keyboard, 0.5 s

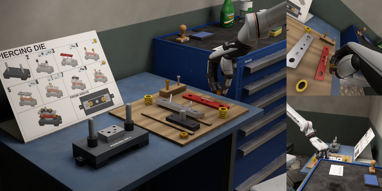R 277 577 1479, 0 100 -1, -51 0 86, 15, tips 21 48 177, 34 83 178, 8 85 178, -14 61 80, -31 59 73. Base. Camera 645, 0 38 93, 100 1 0

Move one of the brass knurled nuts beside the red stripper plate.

> d5 f19 w2 x14
